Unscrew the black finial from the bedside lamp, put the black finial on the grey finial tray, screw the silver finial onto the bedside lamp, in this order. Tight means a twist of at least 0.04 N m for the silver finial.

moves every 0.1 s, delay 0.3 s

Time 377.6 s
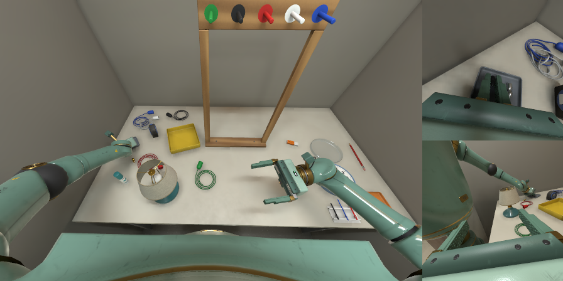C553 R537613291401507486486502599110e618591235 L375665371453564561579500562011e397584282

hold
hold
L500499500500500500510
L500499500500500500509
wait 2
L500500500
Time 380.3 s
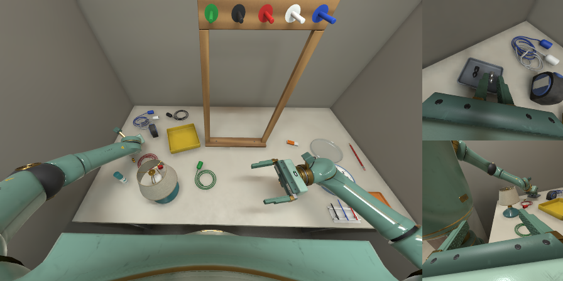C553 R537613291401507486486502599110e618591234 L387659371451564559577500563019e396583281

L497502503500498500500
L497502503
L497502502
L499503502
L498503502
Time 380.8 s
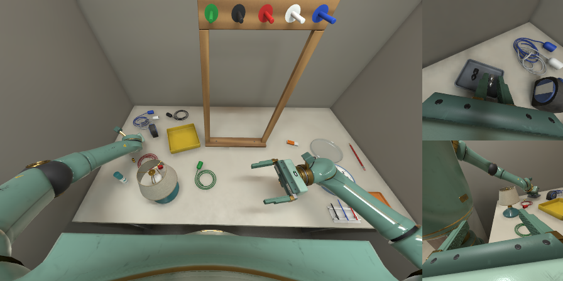C553 R537613291401507486486502599110e618591234 L386661373450564558575500566019e400584283

L498503502
L498503502
L499503502
L499502502
L498503501
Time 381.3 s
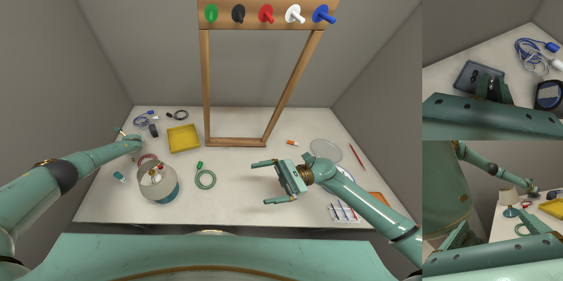C553 R537613291401507486486502599110e618591234 L385663374449564557575500566019e403585284

L499504500
L500504499
L500503499
L500503500
L500500500
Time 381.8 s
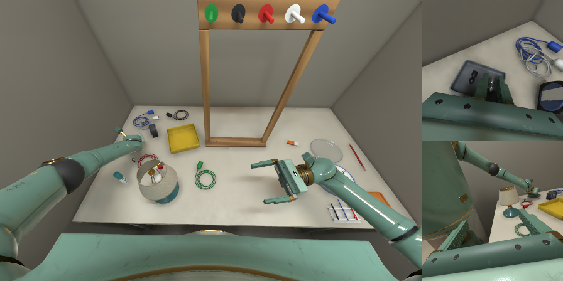C553 R537613291401507486486502599110e618591234 L384665375449564557575500566019e405586286

hold
hold
hold
hold
hold
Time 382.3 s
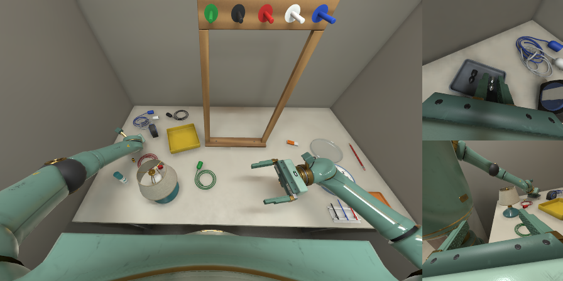C553 R537613291401507486486502599110e618591234 L384665375449564557575500566019e406586286

L500500500500500500494
hold
L500500499500500500494
hold
L500500500500500500496
hold
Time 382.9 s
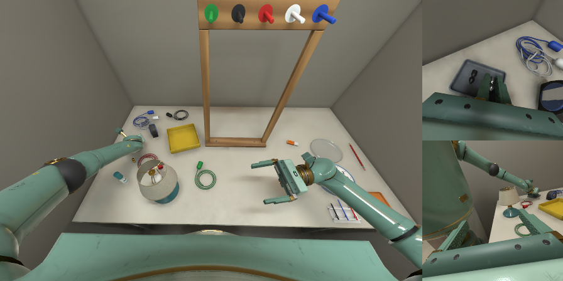C553 R537613291401507486486502599110e618591234 L384665375449564557575500566013e406586286

L501497500
L502486497499500499500
L504474493498499497500
L508468489494499494500
L512467485491498490500
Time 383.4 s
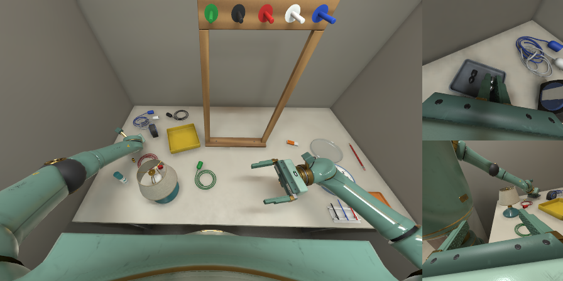C553 R537613291401507486486502599110e618591234 L384665375449564557575500566011e406586286

L516469483488498488500
L518472480487498487500
L519474478486499486500
L520475476486499486500
L522476475486498486500
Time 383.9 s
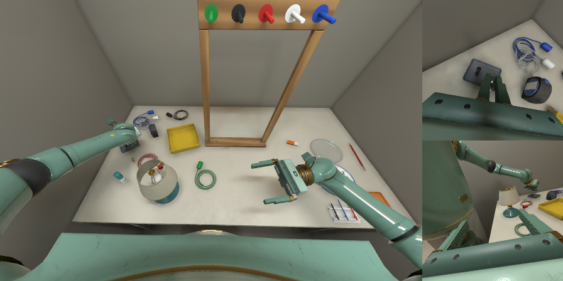C553 R537613291401507486486502599110e618591234 L389649369457577548574498568011e390577280

L523477475486498486500
L523478475486498486500
L523479474486498486500
L524479473486498486500
L524479472486498486500
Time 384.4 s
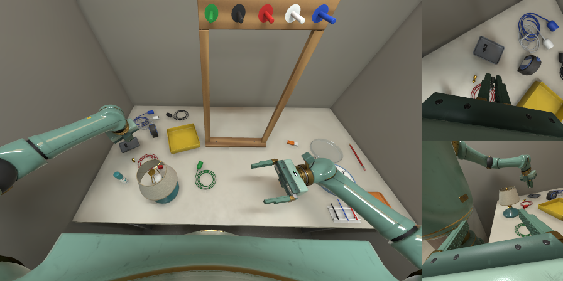C553 R537613291401507486486502599110e618591234 L401637356478594527571497570011e382569278

L525480472486498486500
L526480471486498486500
L526480471486498486500
L526481471486498486500
L527482470486498486500
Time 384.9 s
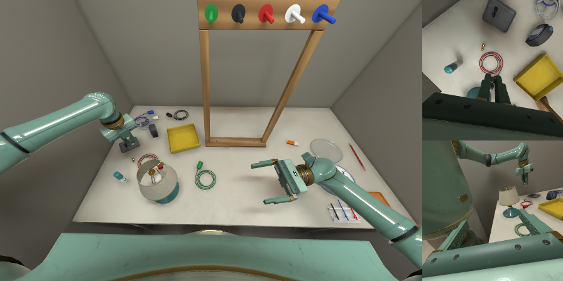C553 R537613291401507486486502599110e618591234 L413626342502600503568496573011e379563276

L527483470486498486500
L527484469486498486500
L528485469486498486500
L528488469486498486500
L528491469487498486500
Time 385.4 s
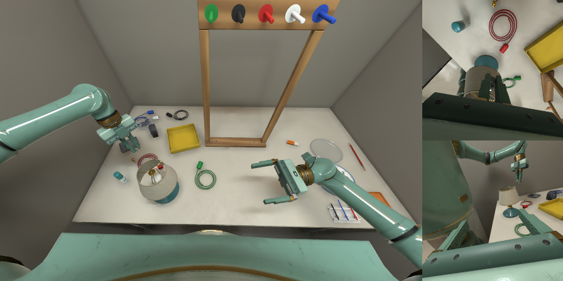C553 R537613291401507486486502599110e618591234 L427616326526595481565498576011e376560275

L526497471490499489500
L522503475493500493500
L515507483496500496500
L508508491
L503505496
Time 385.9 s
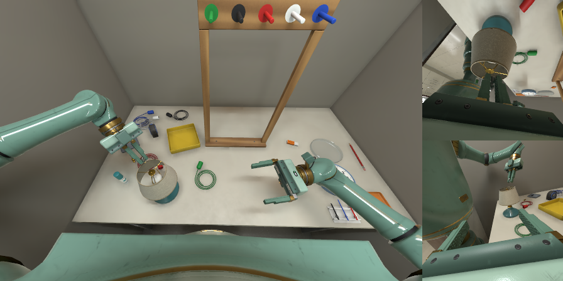C553 R537613291401507486486502599110e618591234 L441611311547580462563500578011e375561272

hold
hold
L500503499
L501507498
L501508498
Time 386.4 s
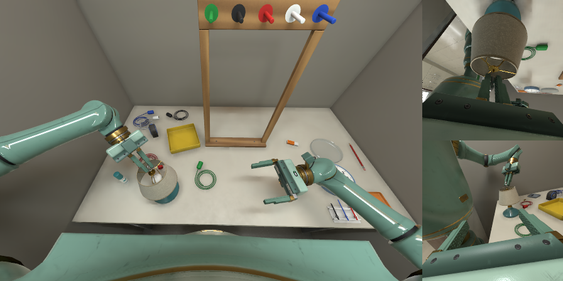C553 R537613291401507486486502599110e618591234 L446614306550577460563500578011e375563271

L500506499
L500504500
L500503500
L499503501
hold
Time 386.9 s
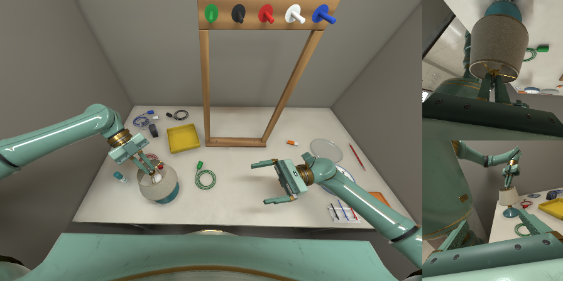C553 R537613291401507486486502599110e618591234 L446617305550577460563500578011e375564270

L499504501501506501500
L499504501501513501500e508500514
L500503501501516501504
L501502499500517501500
L501502499501517500500
